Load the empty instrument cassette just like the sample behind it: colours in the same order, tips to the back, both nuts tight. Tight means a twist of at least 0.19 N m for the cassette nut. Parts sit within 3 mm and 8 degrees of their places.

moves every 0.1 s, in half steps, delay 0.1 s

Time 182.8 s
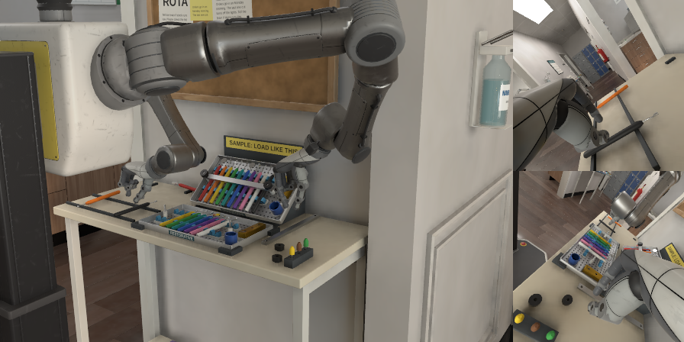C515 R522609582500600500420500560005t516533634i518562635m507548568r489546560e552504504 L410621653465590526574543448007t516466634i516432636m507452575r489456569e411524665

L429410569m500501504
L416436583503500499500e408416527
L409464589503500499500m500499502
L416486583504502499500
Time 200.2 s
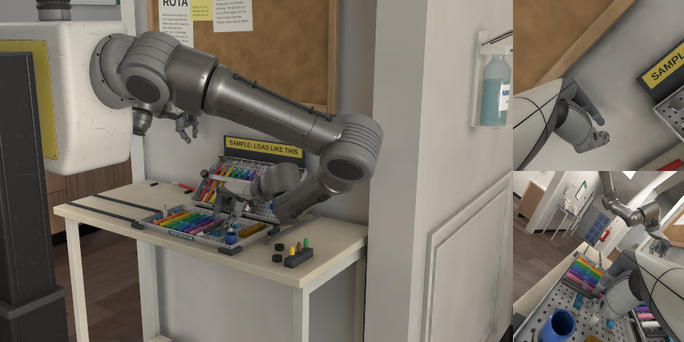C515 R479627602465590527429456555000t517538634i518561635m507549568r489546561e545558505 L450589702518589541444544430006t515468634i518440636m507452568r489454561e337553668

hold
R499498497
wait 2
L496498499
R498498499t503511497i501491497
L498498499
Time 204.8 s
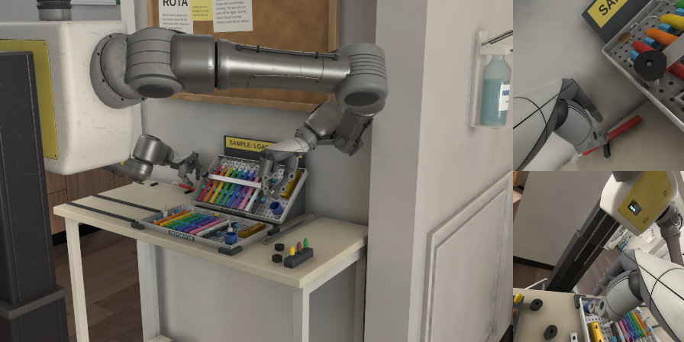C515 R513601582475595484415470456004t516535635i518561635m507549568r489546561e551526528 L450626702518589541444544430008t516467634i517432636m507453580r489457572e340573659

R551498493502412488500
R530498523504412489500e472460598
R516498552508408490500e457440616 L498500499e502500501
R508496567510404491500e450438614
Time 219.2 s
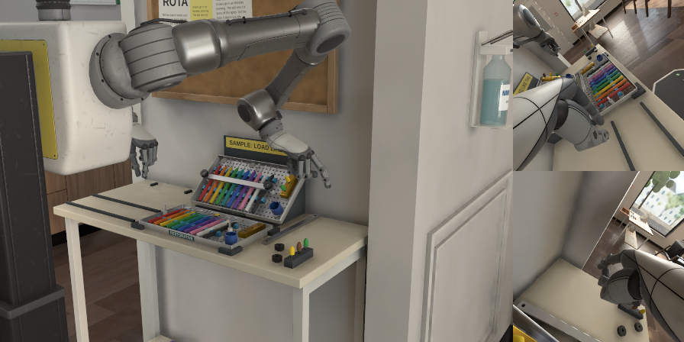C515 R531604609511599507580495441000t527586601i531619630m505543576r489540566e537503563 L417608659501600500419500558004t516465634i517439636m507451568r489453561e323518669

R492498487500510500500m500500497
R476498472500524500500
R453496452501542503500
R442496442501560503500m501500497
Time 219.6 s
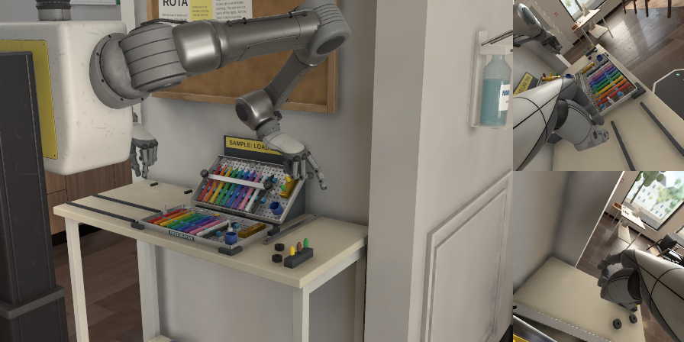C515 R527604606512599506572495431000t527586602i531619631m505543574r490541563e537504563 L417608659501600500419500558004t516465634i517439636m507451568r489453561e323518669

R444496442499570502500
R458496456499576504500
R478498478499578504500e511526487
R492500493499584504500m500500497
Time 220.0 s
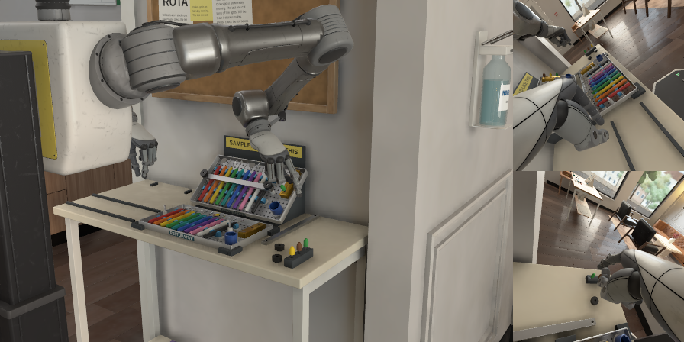C515 R517603596512599500531497405000t527586602i531619631m506543574r490541563e539509562 L417608659501600500419500558004t516465634i517439636m507451568r489453561e323518669

R498500499501588504500
R502500501501592504500
R502498501503592503500
R502498501503592503500m500500497
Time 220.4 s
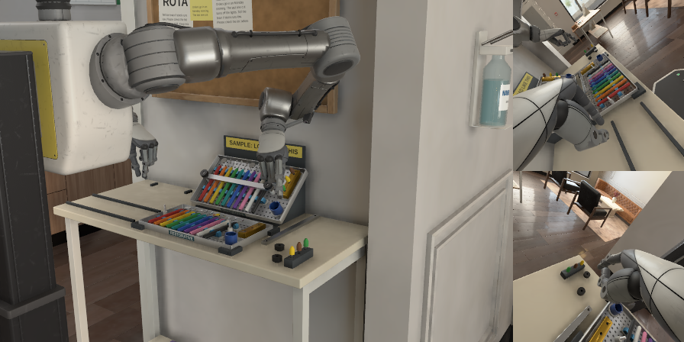C515 R516603596508599493469496405000t527586602i531619631m506543572r490541563e542515557 L417608659501600500419500558004t516465634i517439636m507451568r489453561e323518669

R502498501503592503500
R503500499503592503500e526516437
R503500499506592502500
R502500501506592500500
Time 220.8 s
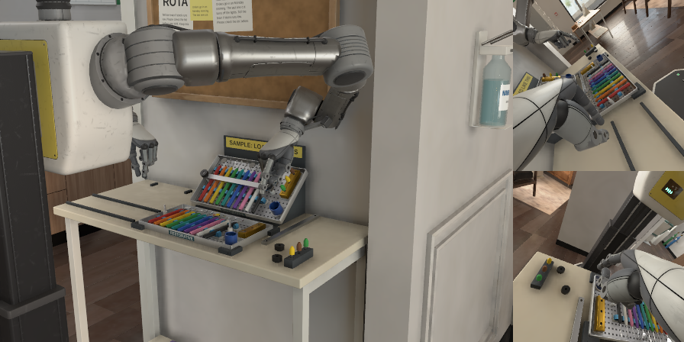C515 R516603597502600492418497443000t527586602i531619631m505544571r490541563e547519545 L417608659501600500419500558004t516465634i517439636m507451568r489453561e323518669

R502500501504592499500
R502498501504592501500
R500498500506594502500
R500498500506594500500
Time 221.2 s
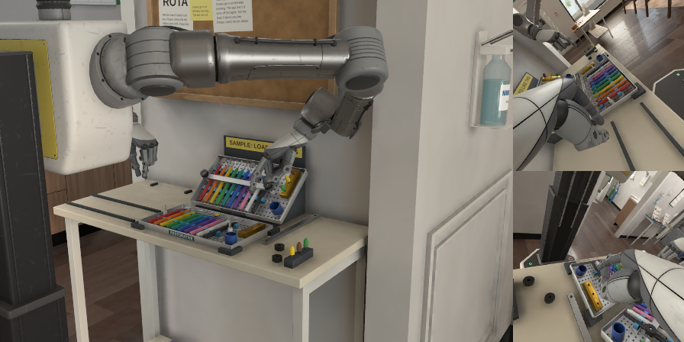C515 R516603598498600493400499505000t527586602i531619631m505544571r490541563e552520529 L417608659501600500419500558004t516465634i517439636m507451568r489453561e323518669

R501498498504592499500e507480420
R500498500505592498500
R498498499505592498500
R497496501505586498500
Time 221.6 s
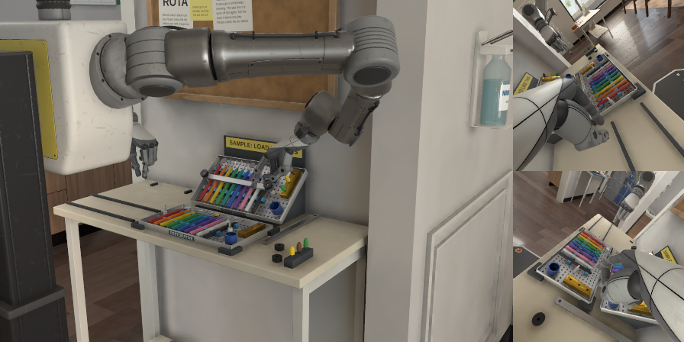C515 R516604598497600497424500565000t527586602i531619631m505544571r490541563e553515513 L417608659501600500419500558004t516465634i517439636m507451568r489453561e323518669

R497496501503576499500
R497498503503568499500
R493498502503552499500
R496494501501534498500
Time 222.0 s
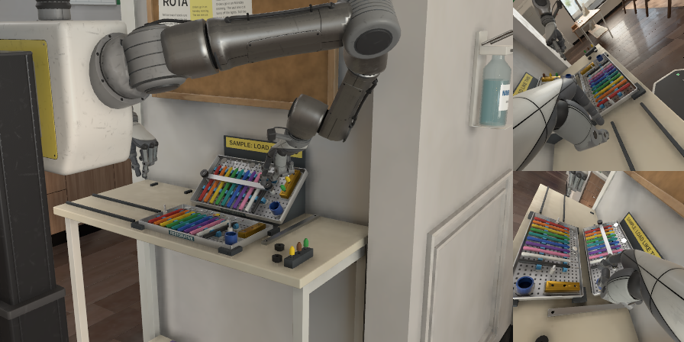C515 R516604599497600500468499595000t527586602i531619631m505544571r490541563e552502512 L417608659501600500419500558004t516465634i517439636m507451568r489453561e323518669

R496494499500522500500e475434565
R498496499501518498500e483462543
R495494502503518499500e498498506
R503498497501520498500e511524474
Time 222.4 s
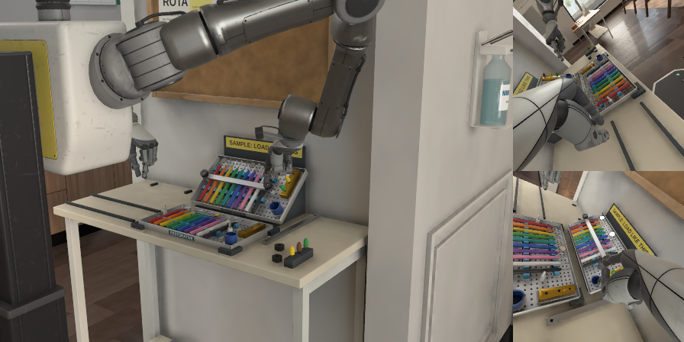C515 R515603599497600501484499599000t527586602i531619631m505544571r490541563e547487525 L417608659501600500419500558004t516465634i517439636m507451568r489453561e323518669

R505504491499520497500e512526477
R505504493499520497500e506514494
R499500497501520498500e501506504
R497504501501530498500e500514513
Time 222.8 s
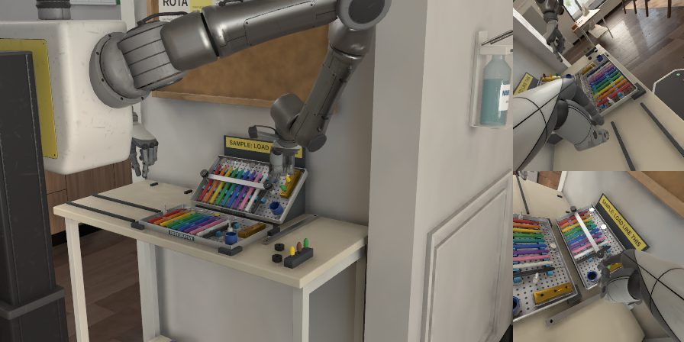C515 R516603599498600500499500600000t527586602i531619631m505544571r490541563e548489522 L417608659501600500419500558004t516465634i517439636m507451568r489453561e323518669

R497512503501556498500e506536519
R496534501499574497500e513576530
R497568497499574497500e517616536
R499594497499560496500e515648529
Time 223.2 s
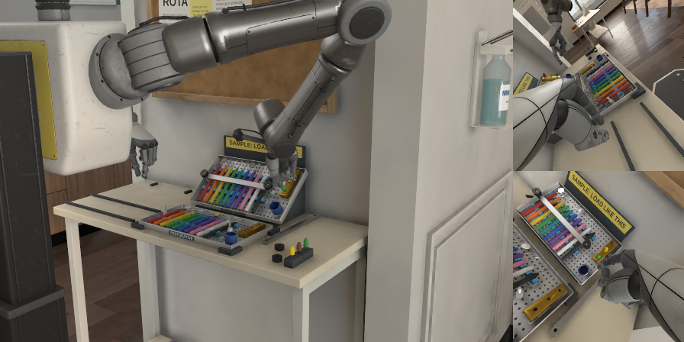C515 R515608600499600500538500592000t527586602i531619631m505544571r490541563e550496525 L417608659501600500419500558004t516465634i517439636m507451568r489453561e323518669

R498602499499538496500e507642517 Le503502503
R497588497501518498500e500604511
R498556499503506499500
R498528499
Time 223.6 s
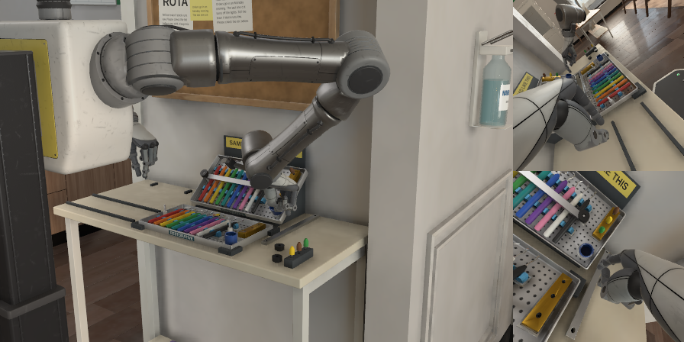C515 R516628599500600499559501581000t527586602i531619631m505544571r490541563e551524530 L417608659501600500419500558004t516465634i517439636m507451568r489453561e323519669

R498508499
hold
hold
hold
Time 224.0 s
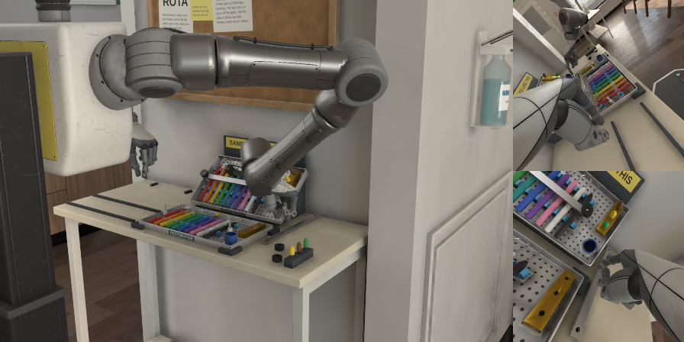C515 R515629600500600500559500581000t527586602i531619631m505544571r490541563e551526530 L417608659501600500419500558004t516465634i517439636m507451568r489453561e323519669

R501504498
R499510497
R498520499
R498526499
R501520496
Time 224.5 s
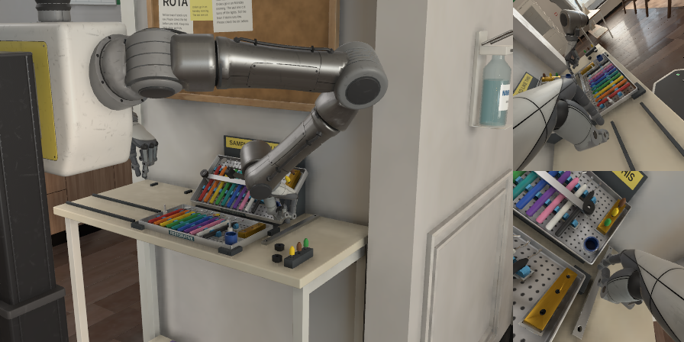C515 R515632600500600500559500581000t527586602i531619631m505544571r490541563e551528530 L417608659501600500419500558004t516465634i517439636m507451568r489453561e323519669

R505508493
R515500488
R523500483i499499501e505490480
R529500478e505484479
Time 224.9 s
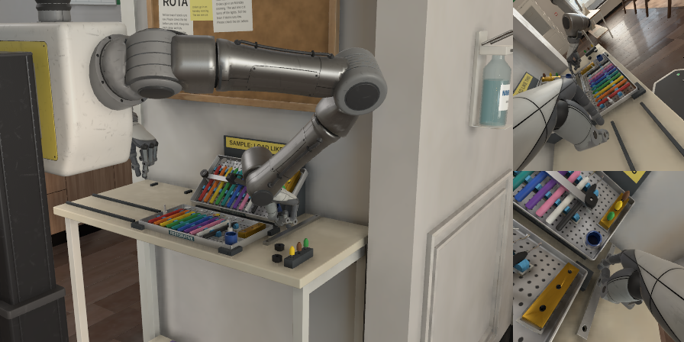C515 R517635599500600500559500581000t527586602i532619631m505544571r490541563e551530529 L417608659501600500419500558004t516465634i517439636m507451568r489453561e323519669

R527498478
R519494483
R510486491
R509472493
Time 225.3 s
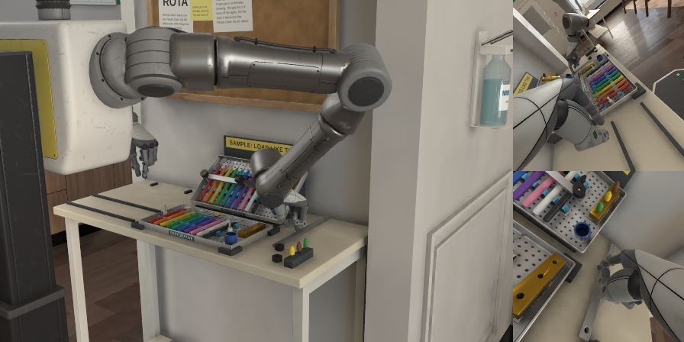C515 R522634595500600500559500581000t527586602i531618631m505544571r490541563e552527524 L417608659501600500419500558004t516465634i517439636m507451568r489453561e323518669

R512460489
R518456485
R519460483e504480459
R513474488e502494469
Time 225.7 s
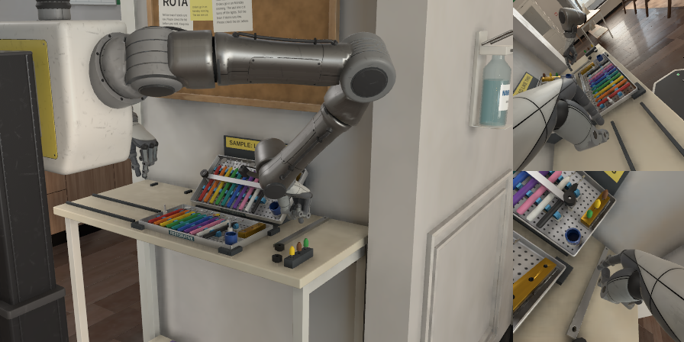C515 R524628593500600500559500581000t527586602i531618631m505544571r490541563e553522519 L417608659501600500419500558004t516465634i517439636m507451568r489453561e323518669

R505490493
hold
hold
hold
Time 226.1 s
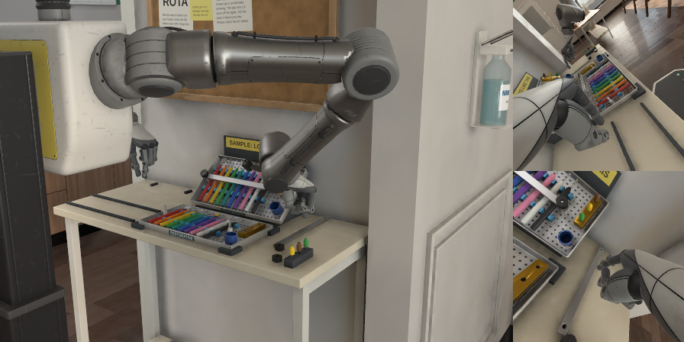C515 R526624592500600500559500581000t527586602i531618631m505544571r490541563e553521514 L417608659501600500419500558004t516465634i517439636m507451568r489453561e323518669

hold
Rt500498503
Rt496486515i496499501m501500500r500500501
Rt489451533i492497502m501500502r500501503
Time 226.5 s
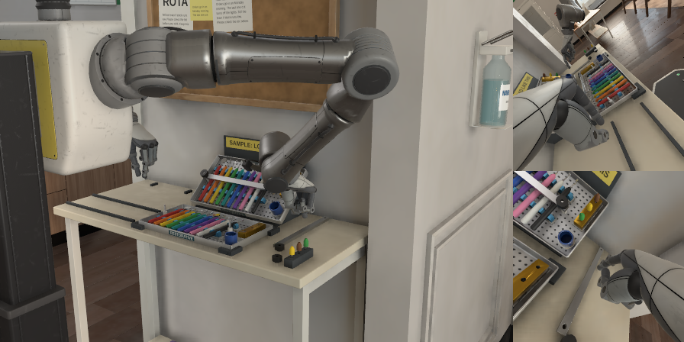C515 R526624592500600500559500581000t527585603i531618632m505544571r490541563e553521514 L417608659501600500419500558004t516465634i517439636m507451568r489453561e323518669

Rt485426531i491493503m501502506r500501505
Rt486424515i492494502r500502507
Rt493456502i493497501m500503507
Rt496475496
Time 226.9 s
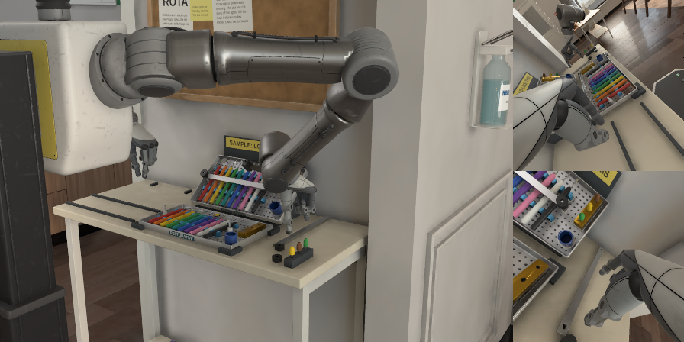C515 R526625592500600500559500581055t511507637i520612634m506545576r490542569e553521514 L417608659501600500419500558004t516465634i517439636m507451568r489453561e323518669

Rt499488497
hold
R501492498t500502500i500497501
R499480497t501507500i500493501
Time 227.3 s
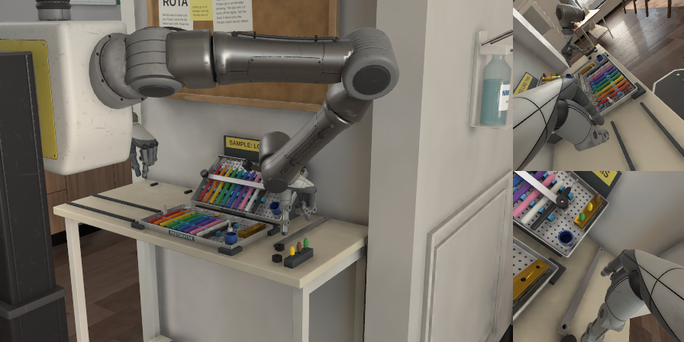C515 R526624592500600500559500581073t509491633i516612634m506547580r490543571e553521514 L417608659501600500419500558004t516465634i517439636m507451568r489453561e323518669

R499466497t502510501i500490501
R499456497t502510500i500490500
R497460497500494500500t502510499i500491500
R494478494500484500500t502511495i500490497
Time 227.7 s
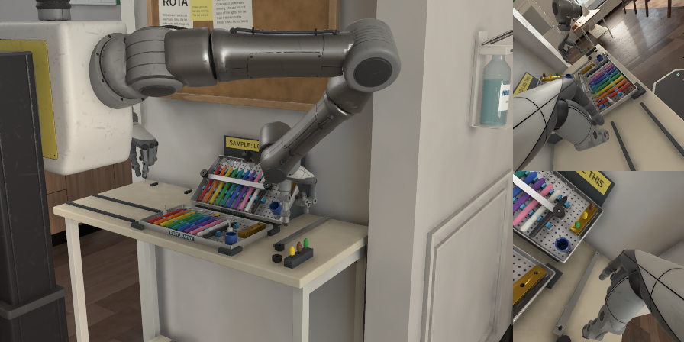C515 R526618592500600500559500581054t511503634i516600635m506547580r490543571e553517512 L417608659501600500419500558004t516465634i517439636m507451568r489453561e323518669

R489492488500466500500t503510492i500490493e500482475
R484498480501444503500t503510490i500490491e497482461
R478498473501426503500t502510493i500491491e497474454
R475500468501414503500t502510496i500490495e496476458
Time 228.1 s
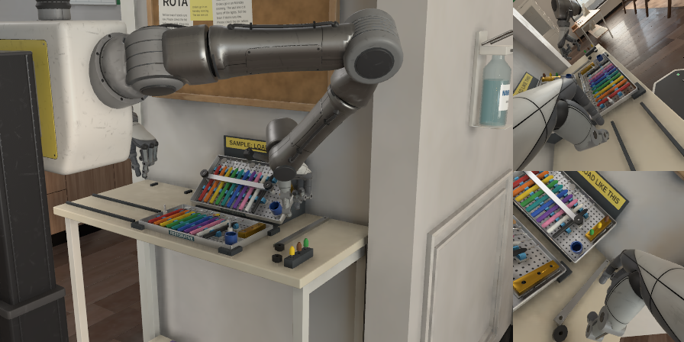C515 R523616589500600500533500595033t514517625i516586627m506547580r490543571e553513507 L417608659501600500419500558004t516465634i517439636m507451568r489453561e323518669

R473500467501408504500i501490498
R473500469501406504500i501494499
R475498470501406504500t501502500i501494500
R475498470498406506500t500503500i500497500
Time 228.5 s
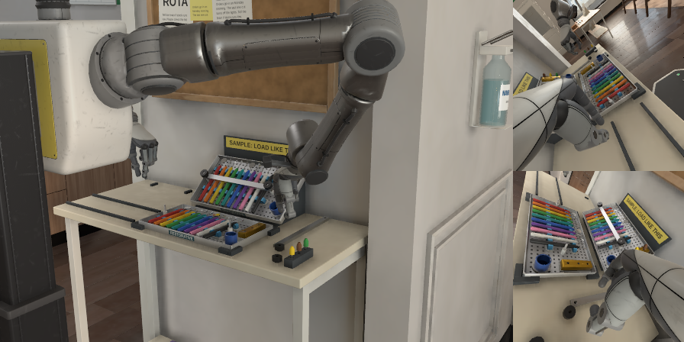C515 R518616583499600500469499595020t515525622i517575623m506547580r490543571e552508500 L417608659501600500419500558004t516465634i517439636m507451568r489453561e323518669

R474498472498402506500t500501500i499500500
R477500475496396505500i501496499m500500499
R483498481497394503500t500501500i500499500m500500501e503512577
R489498490495396502500i500499500m500500501e500522585
